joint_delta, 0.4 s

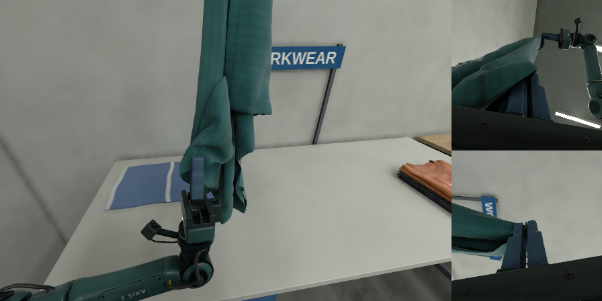R joints 154 7 -84 45 77 -80 113, 482 -70 1752, 99 3 -17, 15 26 95, 4. L joints 49 18 -84 100 -112 -83 1, 413 -2 1262, 31 -8 95, -94 -16 29, 3. Torso joints 501. Base. Head -8 30. Camera 119 -13 1454, 86 -12 -50, -14 -99 0

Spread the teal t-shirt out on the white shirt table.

R473545494526489536499499 L507612550595621616388503
